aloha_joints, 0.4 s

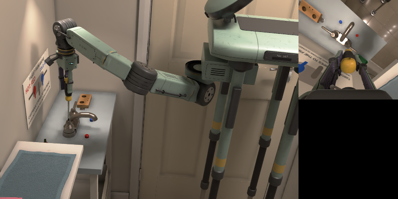R joints -54 113 79 83 68 103 -75, 756 83 234, 0 0 -100, -66 75 0, 31. Torso joints 621. Camera 331 1394 954, 6 -87 -49, -99 -10 6
[-0.946, 1.976, 1.385, 1.441, 1.185, 1.790, -1.303, 0.25, 0.621]

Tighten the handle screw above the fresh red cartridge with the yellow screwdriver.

[-0.939, 1.926, 1.340, 1.445, 1.238, 1.827, -0.760, 0.18, 0.620]
